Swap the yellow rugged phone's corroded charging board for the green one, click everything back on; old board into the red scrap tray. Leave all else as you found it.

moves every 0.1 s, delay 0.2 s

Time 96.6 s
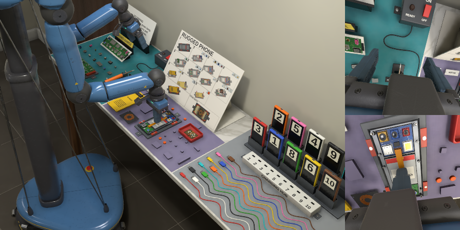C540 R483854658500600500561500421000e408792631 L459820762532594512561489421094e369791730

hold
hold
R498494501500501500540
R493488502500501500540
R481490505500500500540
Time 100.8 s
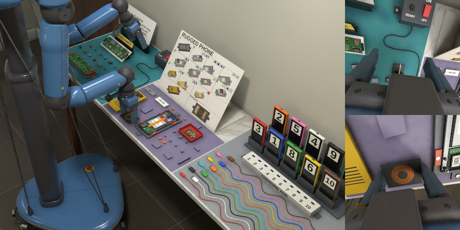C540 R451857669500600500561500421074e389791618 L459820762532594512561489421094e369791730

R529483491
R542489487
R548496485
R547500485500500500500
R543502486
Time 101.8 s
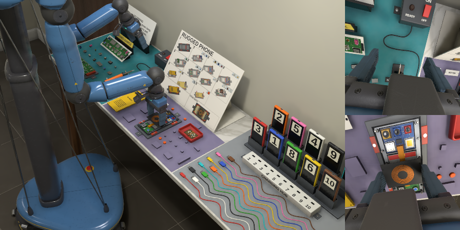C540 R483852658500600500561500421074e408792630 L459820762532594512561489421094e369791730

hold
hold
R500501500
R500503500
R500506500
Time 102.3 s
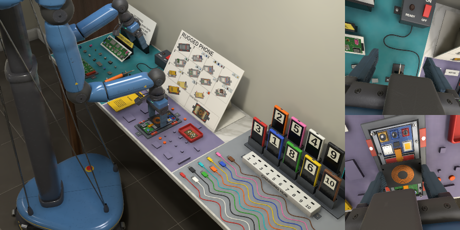C540 R483853658500600500561500421074e408792631 L459820762532594512561489421094e369791730

R500507500
R500502500
R499501500
hold
hold
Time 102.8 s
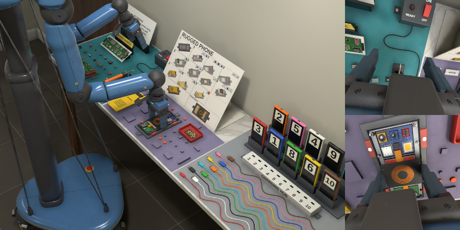C540 R483855658500600500561500421074e408792631 L458820762532594512561489421094e369791730

hold
R500501500500501500510
R500501500500501500504
R500500500
R499497500
R499494500
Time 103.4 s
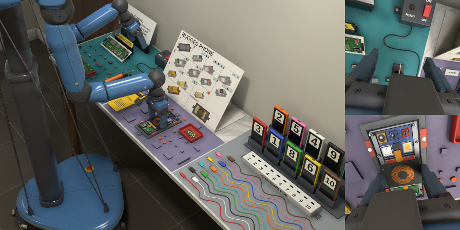C540 R483855658500600500560500420074e408792631 L458820762532594512561489421094e369791730

R500495500
hold
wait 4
R500500500500500500460
hold
hold
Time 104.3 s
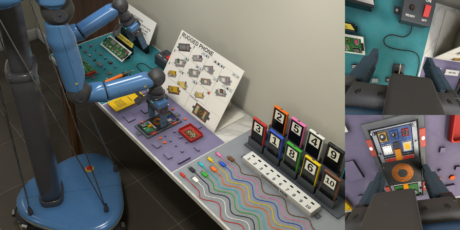C540 R483853658500600500560500420078e408792631 L459820762532594512561489421094e369791730

hold
hold
hold
hold
hold
R501500501
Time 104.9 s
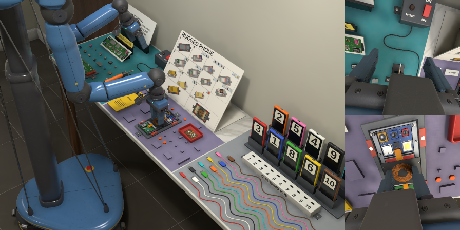C540 R483853658500600500560500420038e408792631 L459820762532594512561489421094e369791730

R503500503
R504501503
R502502501
R500507500
R500514500
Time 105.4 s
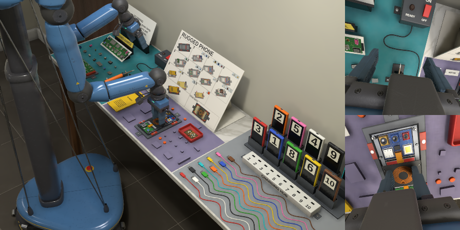C540 R485854659500600500560500420038e409792631 L459820762532594512561489421094e369791730

R500518500
R499519499500500501500
R500512499
R499503499
R499498500
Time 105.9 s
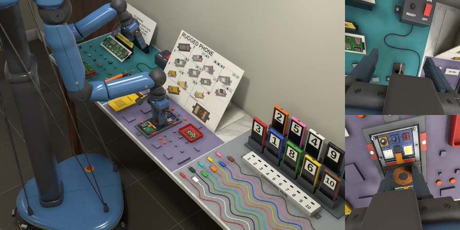C540 R484854659501600500560500420038e410791631 L457820762532594512560489421094e369791729

R500498500
hold
hold
R499499500
hold
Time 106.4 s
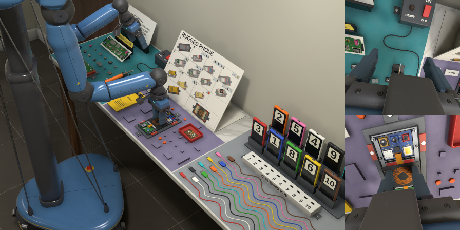C540 R485854659500600500560500420038e410792631 L459820762532594512561489421094e369791730

R500499501500500500540
R500494507500500500540
R501489515500500500540
R502491531500500500540
R503496545500500500540
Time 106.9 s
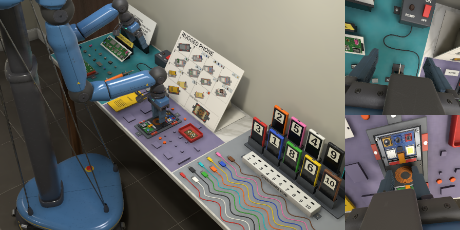C540 R485852661500600500560500420038e410792631 L459820762532594512561489421094e369791730

R503499552500500500533
R503500552
R503502547
R502504539
R501508525
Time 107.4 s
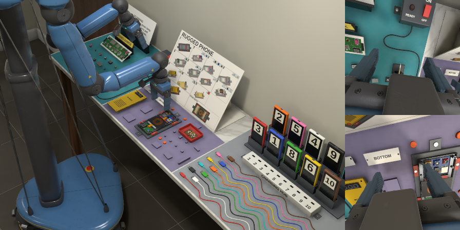C540 R486850686500600499560500420085e419789640 L459820763532594512561489421094e369791730

R501511512
R500508504
hold
hold
R500504500
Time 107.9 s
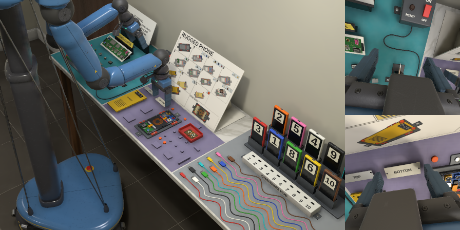C540 R487854696500600500560500420085e425787647 L459820762532594512561489421094e369791730

R500507500
R500507500
R500505500
R500503500
hold
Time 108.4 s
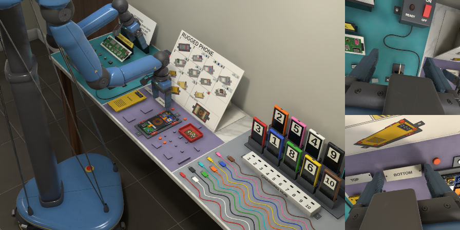C540 R487857696500600500560500420085e425787647 L459820762532594512561489421094e369791730

hold
R500500500500500500460
R500500500500500500460
R500499500500500500460
hold
R500500499500500500460
R500500499500500500490
R500498499500500500490
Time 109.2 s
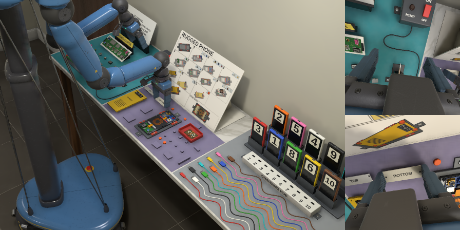C540 R487857696500600500560500420074e425787647 L459820762532594512561489421094e369791730

R499489498500500500490
R498481493
R493482477
R487487460
R484493451
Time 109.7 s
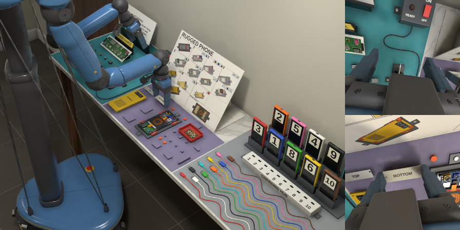C540 R487853695500600500560500420074e424787646 L459820763532594512561489421094e369791730

R483498448
R483501447
R484501449
R486502453
R487503458
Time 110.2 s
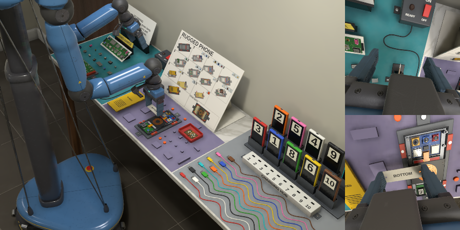C540 R478849669500600501560501420074e408792631 L459820762532594512561489421094e369791730

R491508470
R495512484
R498509493
hold
hold
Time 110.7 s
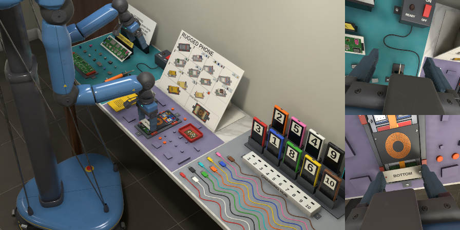C540 R472853650500600500560500420074e396792626 L458820762532594512561489421094e369791730

hold
R500501501
R500503501
R500505500
R500506500
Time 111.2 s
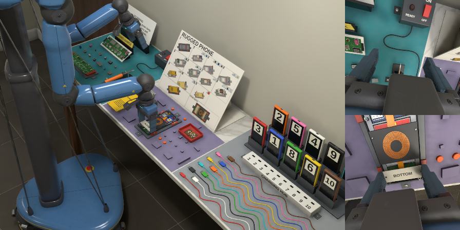C540 R472854650500600500560500420074e396792626 L459820762532594512561489421094e369791730

hold
R500502500
hold
hold
hold
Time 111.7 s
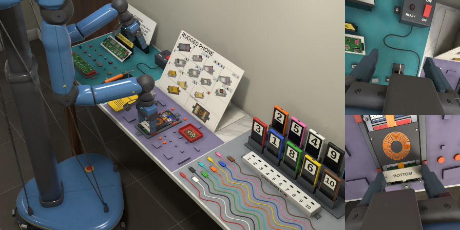C540 R472855650500600500560500420074e396792627 L458820762532594512561489421094e369791730

R500500500
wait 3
R500500500500500500510
R500500500500500500504
hold
R500498500
R500495500
R500495500
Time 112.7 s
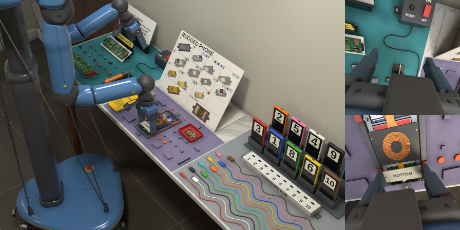C540 R472855650500600500560500420083e396792626 L459820762532594512561489421094e369791730

hold
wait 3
R500500500500500500460
hold
hold
hold
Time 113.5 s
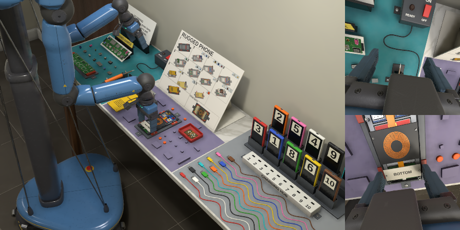C540 R472853650500600500560500420078e396792626 L459820762532594512561489421094e369791730

hold
hold
R500501500
R500502500
R499506500
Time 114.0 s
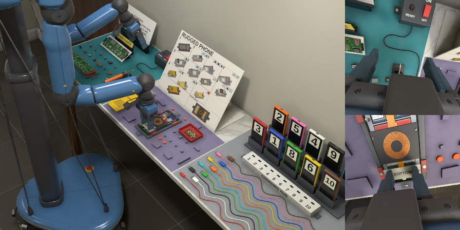C540 R472853650500600500560500420038e396792626 L459820762532594512561489421094e369791730

R499513500
R499518499
R499518499
R499514499
R499505499
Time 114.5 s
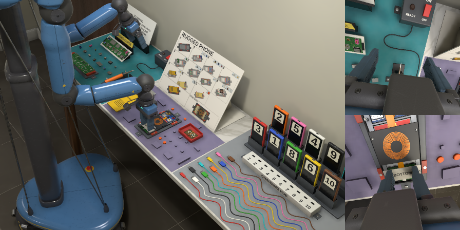C540 R472854650501600500560500420038e396792627 L458820762532594512560489421094e369791729

R499499500
R499498500
R499498500
hold
hold
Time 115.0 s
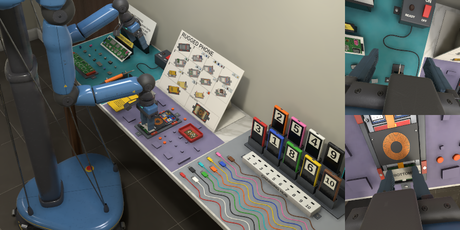C540 R473854650500600500560500420038e396792626 L459820762532594512561489421094e369791730

hold
hold
R501500500
R501500500
hold
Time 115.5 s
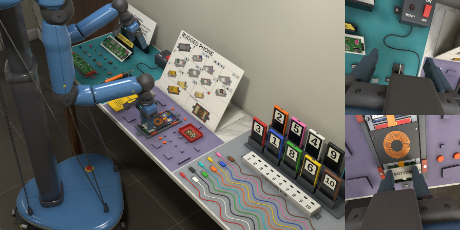C540 R472853650500600500560500420038e396792626 L459820762532594512561489421094e369791730

hold
R500494506500500500540
R500489514500500500540
R500491529500500500540
R500496542500500500540
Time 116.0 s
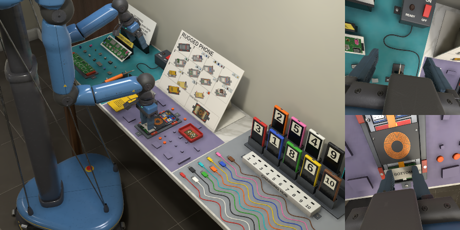C540 R472852651500600500560500420038e396792627 L458820762532594512561489421094e369791730

R500499549500500500540
R499500550501500500533
R500500550
R500500550
R500499550
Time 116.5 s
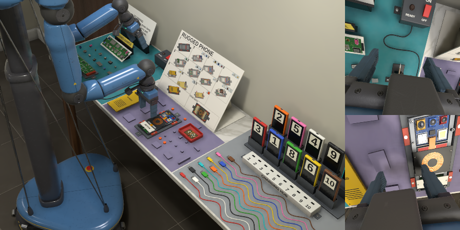C540 R472850673500600500560500420081e405792630 L459820762532594512561489421094e369791730

R499499550
R499500550
R500500549
R500502544
R500504536
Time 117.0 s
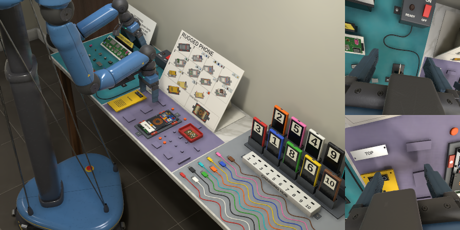C540 R472850701500600500560500420085e416789644 L459820762532594512561489421094e369791730

R500508523
R500511511
R500508503
hold
hold
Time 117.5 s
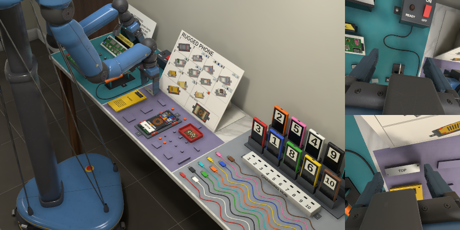C540 R473854717500600500560500420085e423785655 L459820763532594512561489421094e369791730

hold
hold
R499500500
R499499500
hold
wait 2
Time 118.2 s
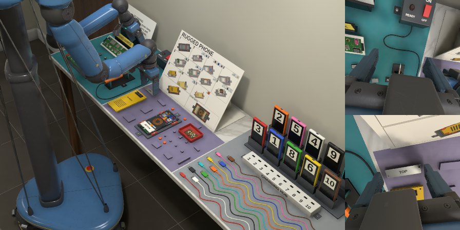C540 R472854717500600501560500420085e423785655 L459820762532594512561489421094e369791730

R500504499
R500508499
R500507500
R500505500
R500503500
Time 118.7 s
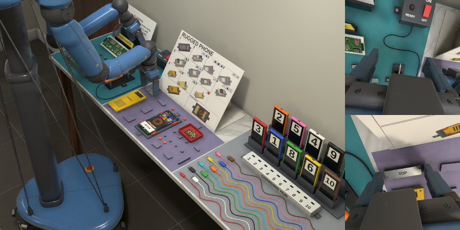C540 R472856717500600500560500420085e423785655 L459820762532594512561489421094e369791730

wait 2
R500499500500500500460
R500500500500500500460
R500500500500500500460
hold
R500499500500500500460
R500500500500500500490
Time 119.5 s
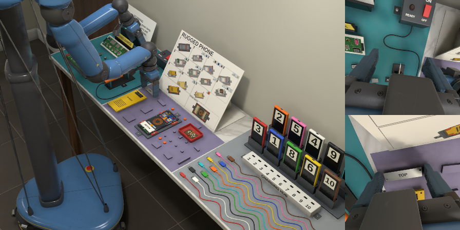C540 R472858717500600500560500420082e423785656 L459820762532594512561489421094e369791730

R500498499500500500490
R501490498500500500490
R502482495
R508481480
R514486465
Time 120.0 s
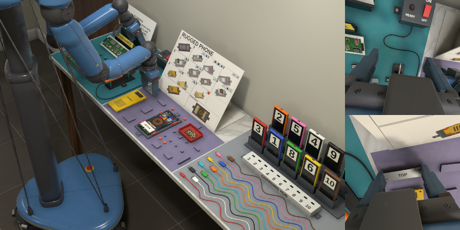C540 R473856717500600501560500420074e423785655 L459820762532594512561489421094e369791730

R517492457
R519498453499500500500
R519500452
R519500453
R519500454
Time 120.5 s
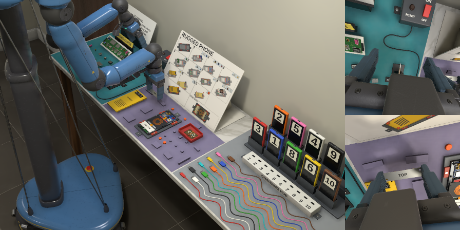C540 R480849698500600501560501420074e420788645 L459820762532594512561489421094e369791730

R519501454
R517501458
R515503464
R510508476
R505511487
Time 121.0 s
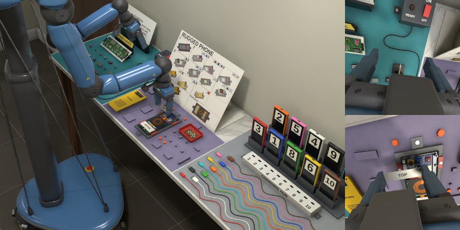C540 R490850673500600501560501420074e419790637 L459820762532594512561489421094e369791730

R502507495
hold
R500500500
hold
R500500500
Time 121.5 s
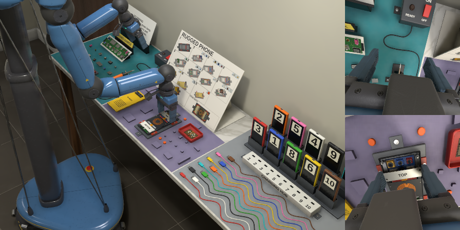C540 R493853665500600500560500420074e419790635 L459820762532594512561489421094e369791730

R500501501
R501502501500501500500
R500505500
R500507500
R500504500
R500501500
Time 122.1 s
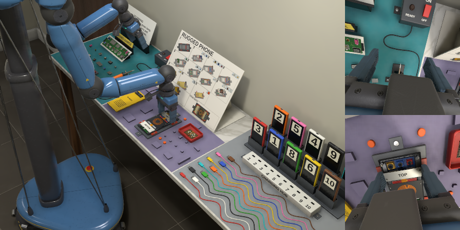C540 R493854666500600500560500420074e420790636 L459820762532594512561489421094e369791730

hold
hold
hold
hold
R500500500
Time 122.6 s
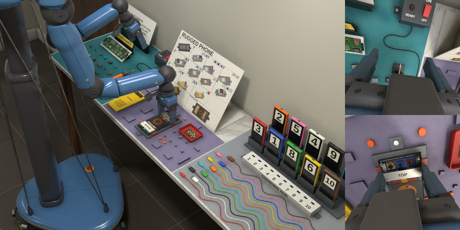C540 R493855666500600500560500420074e419790635 L459820762532594512561489421094e369791730

hold
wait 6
R500500500500500500510
R500500500500500500504
R500499500
R500496500
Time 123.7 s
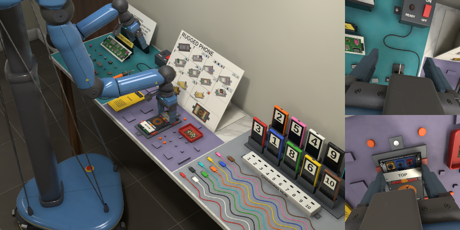C540 R493855666500600500560500420074e419790636 L459820762532594512561489421094e369791730

R500494500
hold
hold
hold
hold
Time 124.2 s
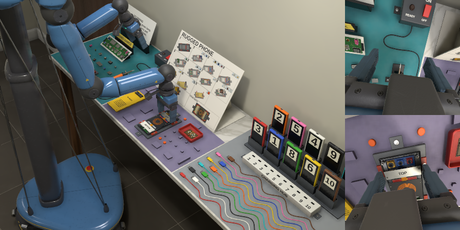C540 R493853666500600500560500420078e419790635 L459820762532594512561489421094e369791730

R500499500500500500460
hold
R500500500
hold
hold
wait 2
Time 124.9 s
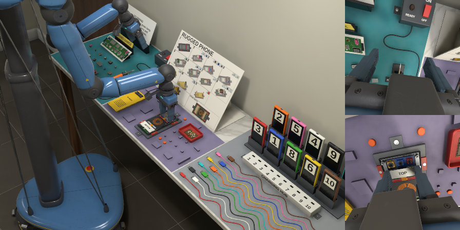C540 R493853666500600500560500420041e419790635 L459820762532594512561489421094e369791730

R500502500
R500505500500499500500
R500511500
R499517499
R500518499
R500515499
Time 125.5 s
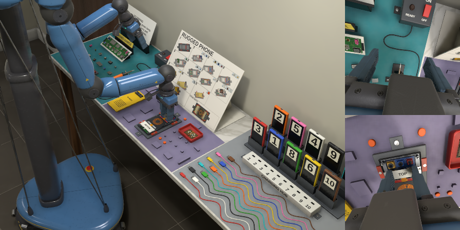C540 R493854666500600500560500420038e420790636 L458820762532594512560489421094e369791730

R500507499
R499499499
R499498500
R499498500
hold
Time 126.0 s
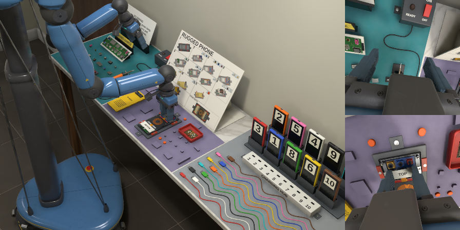C540 R493854666500600500560500420038e419790636 L459820763532594512561489421094e369791730

hold
hold
R501500500
R502500500
hold
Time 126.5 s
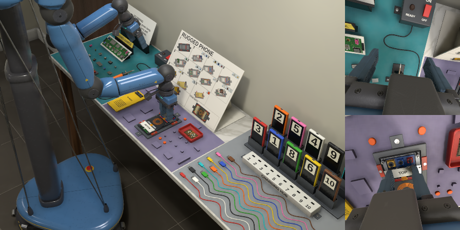C540 R493853665500600500560500420038e419790635 L458820762532594512561489421094e369791730

R500500500
hold
hold
R499499500500500500540
R495494503500500500540
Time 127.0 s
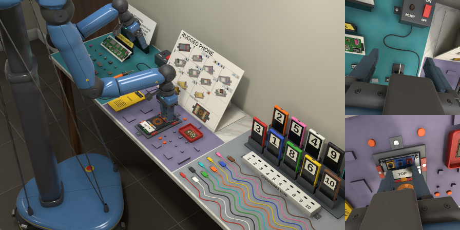C540 R493853665500600500560500420038e420790636 L459820762532594512561489421094e369791730

R489489508500500500540
R477492516500500500540
R465497523500500500540
R460499527500500500533
R459500527
